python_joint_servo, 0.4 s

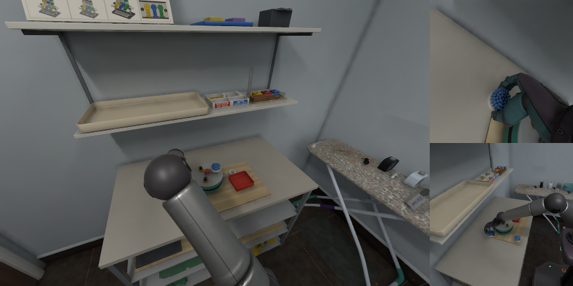R joints -31 48 -31 81 24 21 4, 695 102 91, 0 0 -100, 99 -14 0, 48, tips 15 15 124, 24 79 125, 5 78 125, -10 43 56, -22 42 51. Torso joints 697. Base. Camera 26 124 740, 77 -29 -57, -35 -94 0
arm.servo_j([-0.539, 0.841, -0.545, 1.419, 0.420, 0.371, 0.074])
arm.gripper.move(0.048)
arm.move_thumb(0.015, 0.015, 0.124)
arm.move_index(0.024, 0.079, 0.125)
arm.move_middle(0.005, 0.078, 0.125)
arm.move_ring(-0.010, 0.043, 0.056)
arm.move_little(-0.022, 0.042, 0.051)
torso.move(0.697)
base.move(0.000, 0.000, 0.000)

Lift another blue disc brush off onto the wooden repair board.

arm.servo_j([-0.593, 0.990, -0.537, 1.374, 0.442, 0.288, 0.163])
arm.gripper.move(0.034)
arm.move_thumb(0.018, 0.046, 0.116)
arm.move_index(0.022, 0.061, 0.122)
arm.move_middle(0.006, 0.062, 0.121)
arm.move_ring(-0.010, 0.044, 0.056)
arm.move_little(-0.021, 0.041, 0.051)
